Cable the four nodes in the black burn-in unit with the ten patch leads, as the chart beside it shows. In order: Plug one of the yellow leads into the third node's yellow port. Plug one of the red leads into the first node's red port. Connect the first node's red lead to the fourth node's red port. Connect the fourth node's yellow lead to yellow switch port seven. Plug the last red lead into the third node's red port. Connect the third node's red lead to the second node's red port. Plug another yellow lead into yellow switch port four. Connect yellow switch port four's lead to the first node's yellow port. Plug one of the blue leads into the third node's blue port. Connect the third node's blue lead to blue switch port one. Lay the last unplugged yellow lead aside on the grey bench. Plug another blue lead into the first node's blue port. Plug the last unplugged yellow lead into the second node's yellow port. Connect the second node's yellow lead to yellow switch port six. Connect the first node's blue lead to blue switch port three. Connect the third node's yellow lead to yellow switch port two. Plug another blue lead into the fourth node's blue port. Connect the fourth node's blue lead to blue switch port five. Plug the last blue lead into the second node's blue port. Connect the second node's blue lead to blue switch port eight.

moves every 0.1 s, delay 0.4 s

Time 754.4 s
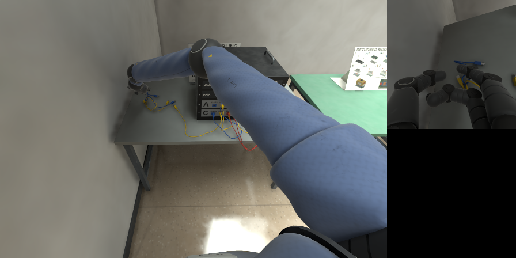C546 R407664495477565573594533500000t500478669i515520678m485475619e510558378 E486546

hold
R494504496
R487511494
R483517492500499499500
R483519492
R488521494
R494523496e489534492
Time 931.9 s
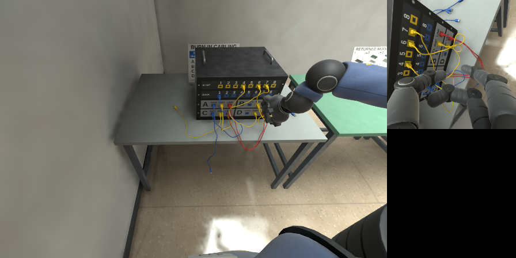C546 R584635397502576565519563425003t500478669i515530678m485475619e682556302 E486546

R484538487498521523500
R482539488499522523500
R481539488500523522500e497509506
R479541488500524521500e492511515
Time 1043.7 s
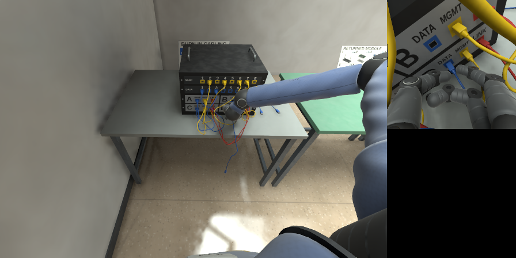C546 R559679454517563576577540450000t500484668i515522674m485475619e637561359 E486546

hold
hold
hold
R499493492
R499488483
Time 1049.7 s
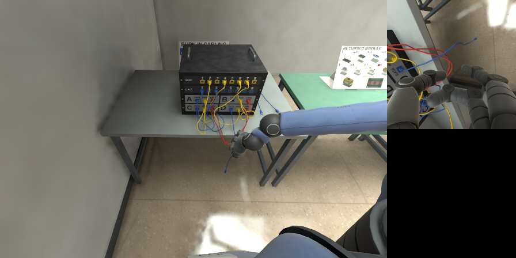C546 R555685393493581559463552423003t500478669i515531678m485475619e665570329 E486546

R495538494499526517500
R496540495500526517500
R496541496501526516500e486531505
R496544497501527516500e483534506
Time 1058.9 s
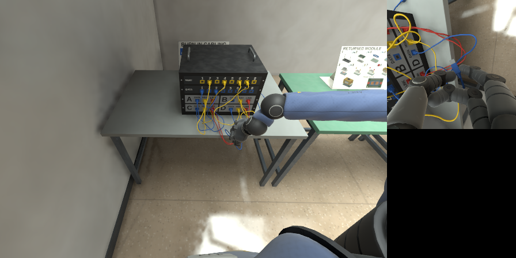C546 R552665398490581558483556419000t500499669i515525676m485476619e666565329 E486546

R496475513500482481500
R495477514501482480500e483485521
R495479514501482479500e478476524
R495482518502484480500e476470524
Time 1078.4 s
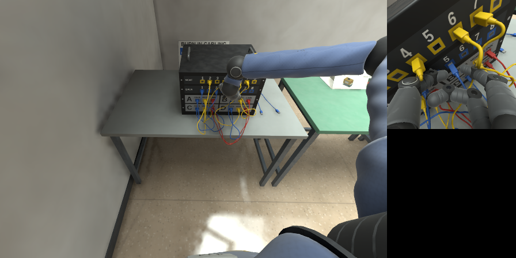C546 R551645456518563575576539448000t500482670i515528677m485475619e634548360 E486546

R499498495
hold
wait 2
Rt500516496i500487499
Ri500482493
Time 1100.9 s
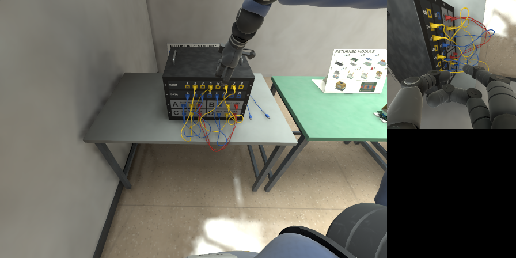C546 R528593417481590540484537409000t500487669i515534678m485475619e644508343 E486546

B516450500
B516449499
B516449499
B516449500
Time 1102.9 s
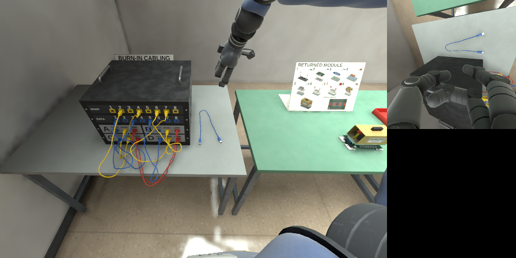C546 R527593416481590540484537409000t500487669i515534678m485475619e643508344 E486546

B502493500
hold
hold
hold
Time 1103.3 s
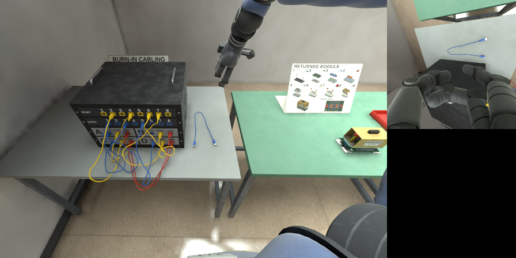C546 R527593416481590540484537409000t500487669i515534678m485475619e643508343 E486546

hold
hold
hold
hold
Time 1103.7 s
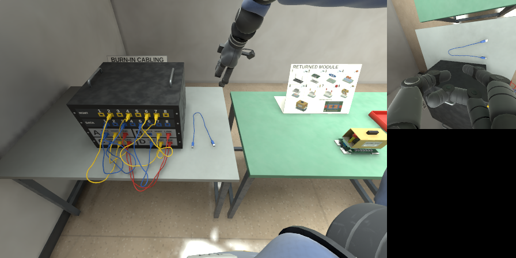C546 R527593416481590540484537409000t500487669i515534678m485475619e643508343 E486546

hold
Rt500498500i500498500
Rt500491500i500489500
hold
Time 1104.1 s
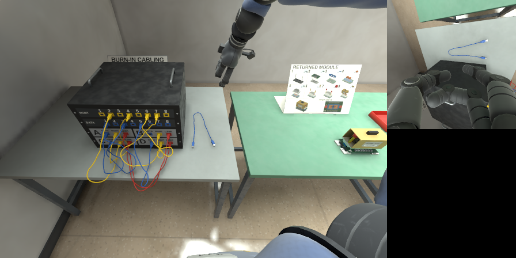C546 R527593417481590540484537409000t500487669i515534678m485475619e643508343 E486546

Ri500489500
hold
hold
hold
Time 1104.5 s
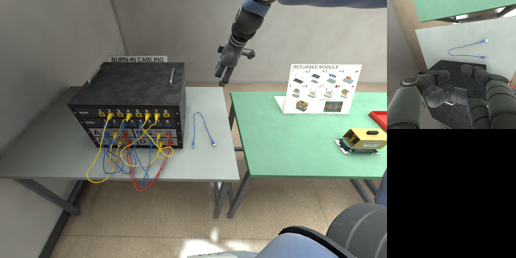C546 R527593417481590540484537409000t500482669i515529678m485475619e643508343 E486546

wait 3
R498503497498504499500
R497508496495509498500
R494515495491516496500e471488519
R492520494488521496500e459475520
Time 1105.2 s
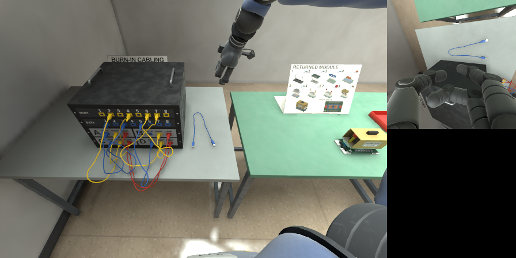C546 R527593417481590540484537409000t500478669i515521678m485475619e643508343 E486546

R491524493486524496500e452471520
R493525493484526497500e455479519
R494526493484527498500e463496521
R495527493484528500500e472511522
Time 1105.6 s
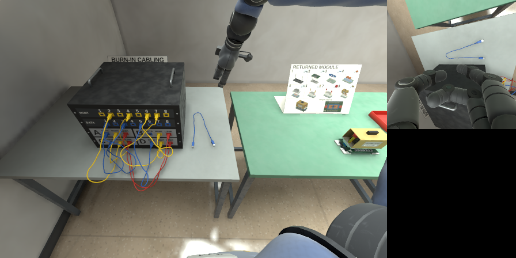C546 R527598415488593535473531409000t500478669i515521678m485475619e636505348 E486546

R494529492484528501500e475511519
R494529493485527500500e476507516
R492529492485528499500e479514517
R492528493486528499500e483525519
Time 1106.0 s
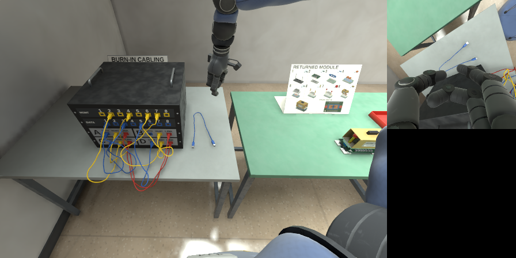C546 R525609413502599515441514420000t500478669i515521678m485475619e618496356 E486546

R493530494487528497500e485530519
R493531494487528496500e483532519
R492531494486528494500e476525518
R493530494485528493500e472520517
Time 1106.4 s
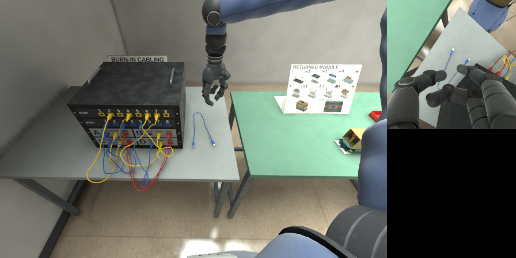C546 R522622409504600491413499450000t500478669i515521678m485475619e608501364 E486546

R492529495484527494500e477526516
R493530495484526495500
R493533494483525495500
R491536493482525495500e481539514
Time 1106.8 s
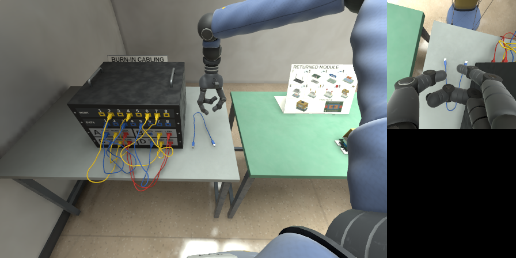C546 R519635406502595470400499491000t500478669i515521678m485475619e600512371 E486546

R486539493481525496500e480542513
R483540492481524496500e481552511
R482542492482520497500e483558511
R481541493486516499500e485555506
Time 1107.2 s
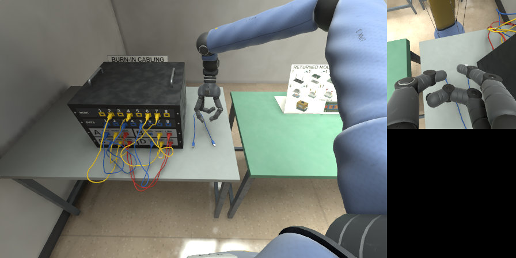C546 R516649404494585448405511528000t500478669i515521678m485475619e593525377 E486546

R483536495491511500500
R485531496495506500500
R486525497
R488520498
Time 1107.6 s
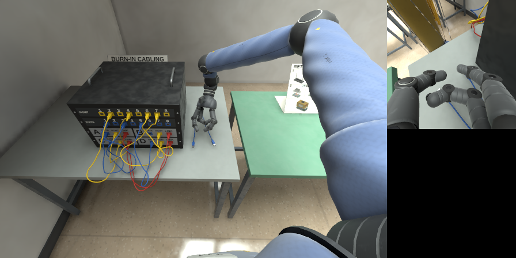C546 R511663401481571432418527551000t500478669i515521678m485475619e585544382 E486546

R494512498
hold
hold
hold
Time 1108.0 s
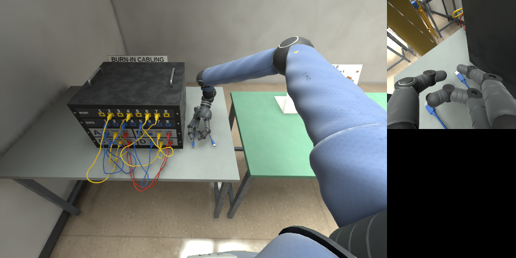C546 R503680400472562427426535557000t500478669i515521678m485475619e579560383 E486546

R498504501
R498510503
R498514502
R500514501
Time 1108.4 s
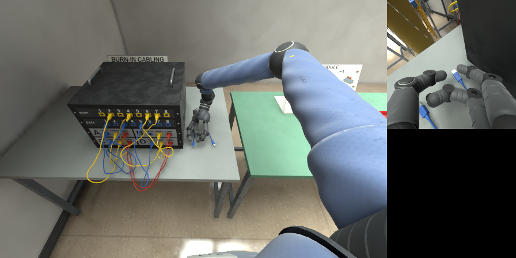C546 R502683400472562427426534558000t500478669i515521678m485475619e578562383 E486546

R500511499
R500507499
R499503498
hold
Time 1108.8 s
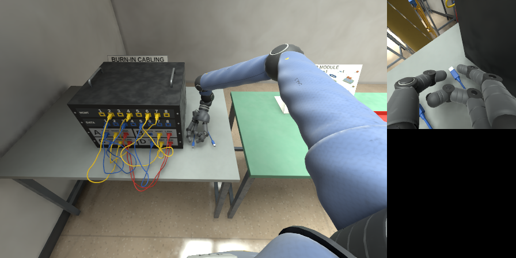C546 R501687401472562427426534558000t500478669i515521678m485475619e575565384 E486546

hold
hold
R500500498
R500502498
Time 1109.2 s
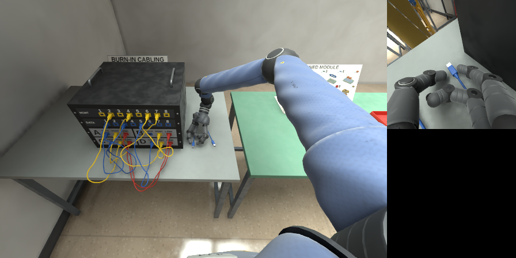C546 R501691401472562427426534558000t500478669i515521678m485475619e573568384 E486546

hold
Ri500501501
R500501498i500503502
Ri500504503
Rt500512499i500502502
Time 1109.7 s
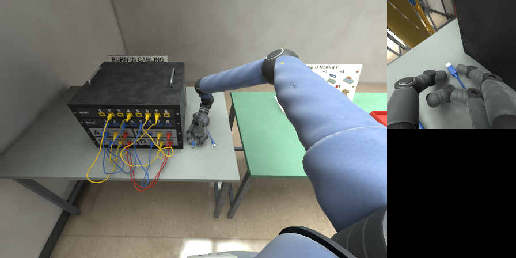C546 R501691401472562427426534558000t500478669i515519677m485475619e573568384 E486546

Rt500517498i500494501
Rt500517497i500482492
Rt500518494i500483492
Rt500522489
hold
R499501498500500500500t500519489i500481492
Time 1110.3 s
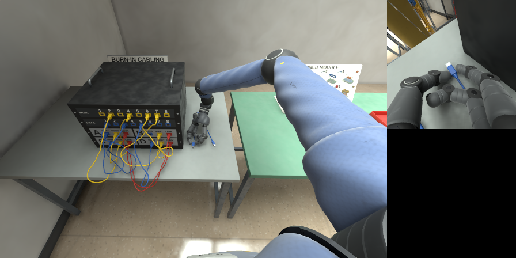C546 R501692401471562427426534558000t500489668i515517678m485475619e573568384 E486546

hold
Rt500517490i500479491
hold
hold
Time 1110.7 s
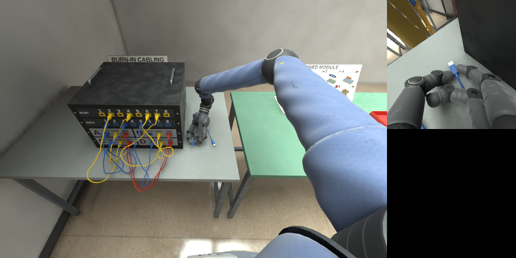C546 R501691401472562427426534558000t500493669i515519678m485475619e573568384 E486546

R500496499
R502491499
R504483500
R506477500
R507475501e501481501
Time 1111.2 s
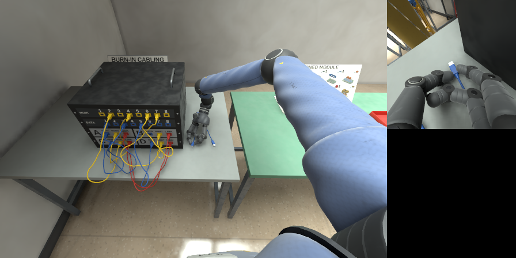C546 R501691401472562427426534558000t500493669i515519678m485475619e573568384 E486546

R507476502501499500500
R506475502504496500500
R506474502507493500500
R507470502511488501500
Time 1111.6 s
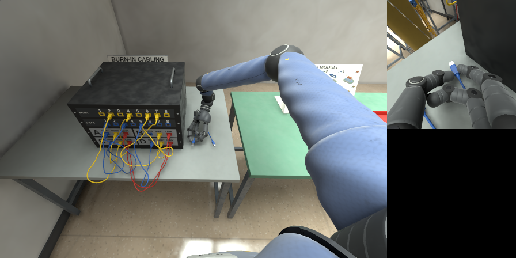C546 R503686402472562427426534558000t500495669i515521678m485475619e577564383 E486546

R508467502515484502500
R507464503516482502500
R507463503516481502500e502452494
R507463504515481503500
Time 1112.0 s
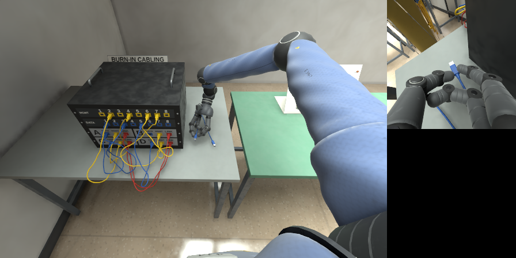C546 R506676403475566429423530556000t500495669i515521678m485475619e580554383 E486546

R508463504515480503500
R507466504514480503500
R506468504514480503500
R506470504513480504500e506466489
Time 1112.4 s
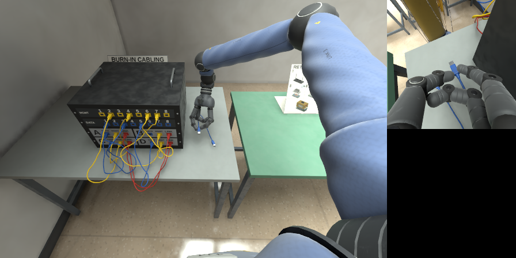C546 R510662405488580442410516540000t500495669i515521678m485475619e584534381 E486546

R505471503513480505500e510469488
R503473503512479506500e518483489
R503474503512479506500e522492490
R504474504511479505500e520487488
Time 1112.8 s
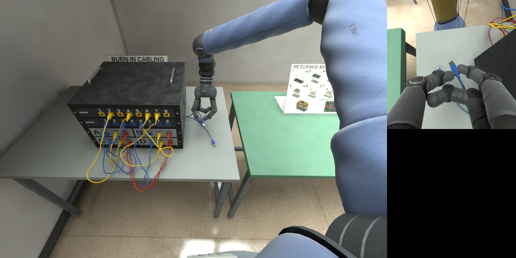C546 R513650408497590456402506518000t500495669i515521678m485475619e588517376 E486546

R504474504511479505500e516481487
R502474503510478504500e517484487
R501474502510478504500e521497490
R502474502510478503500e521498490
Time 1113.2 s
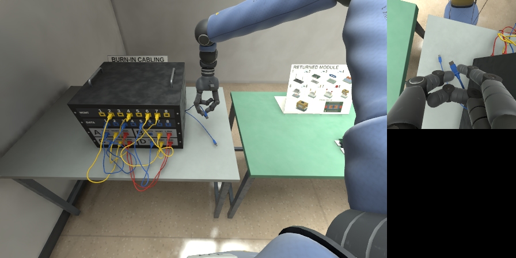C546 R516637411500597475401496484000t500495669i515521678m485475619e596507371 E486546

R503474503510478502500e517490488
R502474503510478502500e514486487
R501473501510478501500e514485486
R501471500510478501500e516485484
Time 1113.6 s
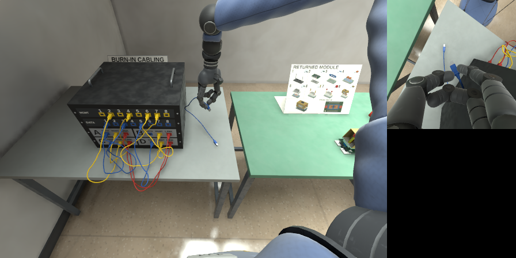C546 R517627413499600490412494452000t500495669i515521678m485475619e604501365 E486546

R500470500511478501500e519489484
R501470499511478500500e523500487
R501470498511479499500e522504489
R500470498512480497500
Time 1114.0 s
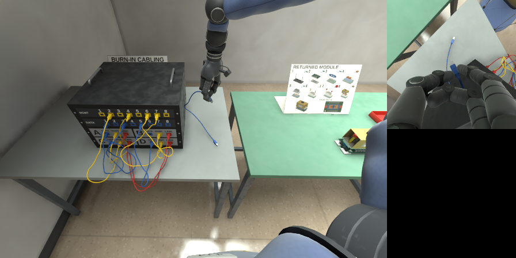C546 R518616415497600504433501426000t500495669i515521678m485475619e611495359 E486546

R499468497513480495500
R498465493514481494500
R498462491515483493500e509481482
R499460489516484492500e508479480
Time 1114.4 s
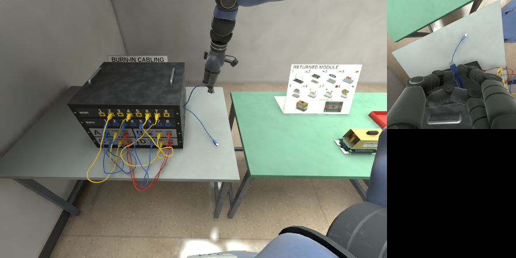C546 R519604416492598518460514409000t500495669i515521678m485475619e619492353 E486546

R499460488517484491500e507481481
R499460487517485490500e505481481
R498460486515486489500e499472478
R498458485513487487500e492467476
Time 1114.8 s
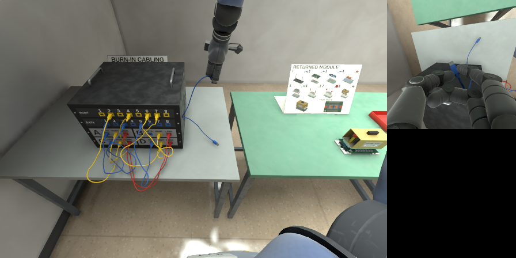C546 R519590414492593536489535407000t500495669i515521678m485475619e623485346 E486546

R497456484512488485500e488467478
R498456482512491485500e487470479
R498457482511493486500e486471479
R498460482510494486500e484472480
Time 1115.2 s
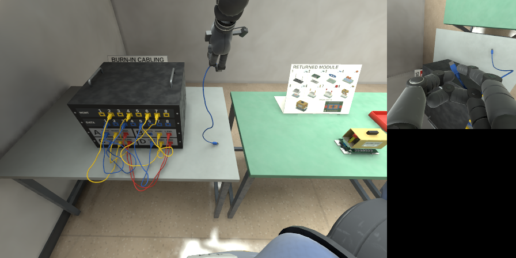C546 R519573410494583556515556419000t500495669i515521678m485475619e624474337 E486546

R498464484510495486500e482474482
R497470486510496487500e479475484
R497475488509497488500e475472479
R498477488507498490500e477470473
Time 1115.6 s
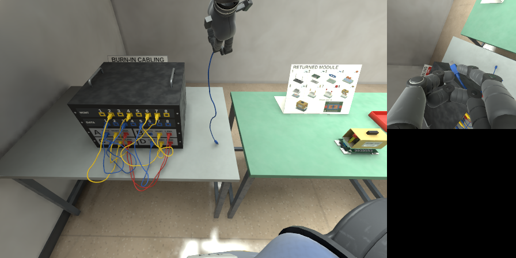C546 R519554404501572569539563433000t500495669i515521678m485475619e618459327 E486546

R498476488506499493500e485477474
R499478489e496488483
R500482492e504495489
R500487495e505499494
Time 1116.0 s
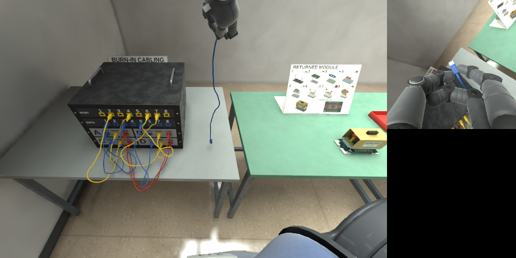C546 R519542399508561579556563446000t500495669i515521678m485475619e608447318 E486546

R499491496500500499500e504501496
R498494497500500499500
hold
hold
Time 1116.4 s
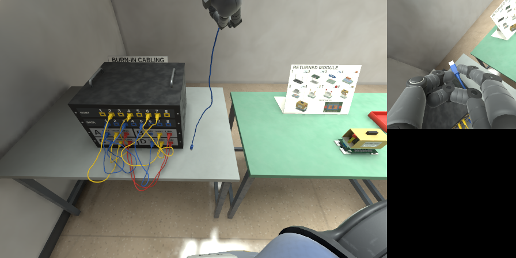C546 R519533396511556582560562450000t500495669i515521678m485475619e605440309 E486546

hold
hold
hold
hold
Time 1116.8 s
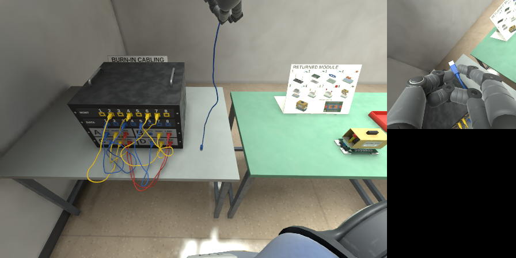C546 R519530395511556582560562449000t500495669i515521678m485475619e605439307 E486546

hold
hold
hold
hold
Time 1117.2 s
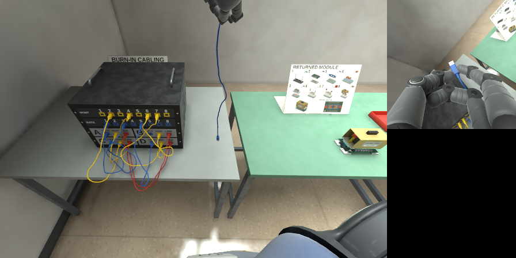C546 R519530395511556582560562449000t500495669i515521678m485475619e605439307 E486546

hold
hold
hold
hold
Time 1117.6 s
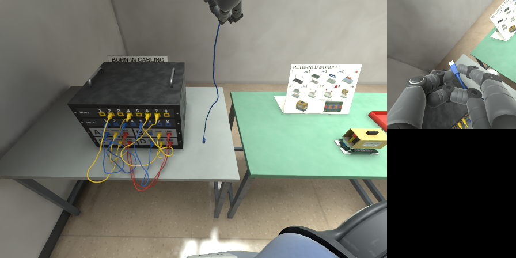C546 R519530395511556582560562449000t500495669i515521678m485475619e605439307 E486546

hold
hold
hold
hold
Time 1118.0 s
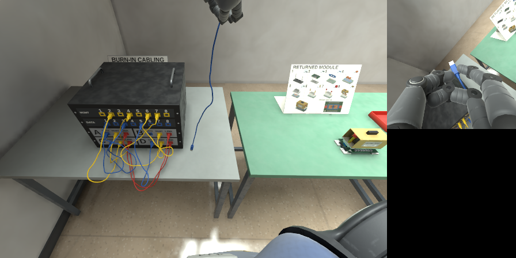C546 R519530395511556582560562449000t500495669i515521678m485475619e605439307 E486546

hold
hold
hold
hold
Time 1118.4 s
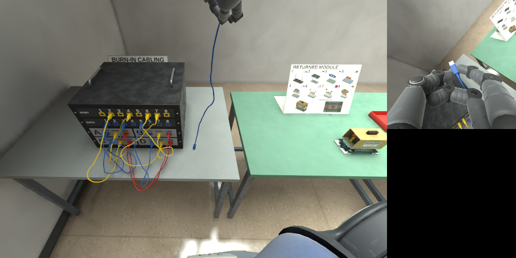C546 R519530395511556582560562449000t500495669i515521678m485475619e605439307 E486546

hold
hold
hold
hold
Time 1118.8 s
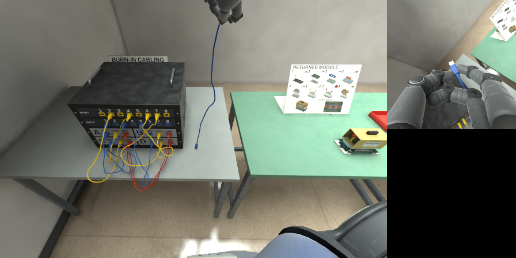C546 R519530395511556582560562449000t500495669i515521678m485475619e605439307 E486546

hold
hold
hold
hold
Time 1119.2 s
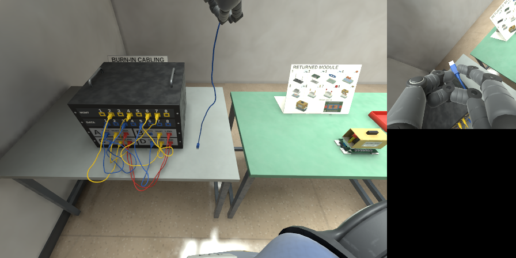C546 R519530395511556582560562449000t500495669i515521678m485475619e605439307 E486546

hold
hold
hold
B497502500
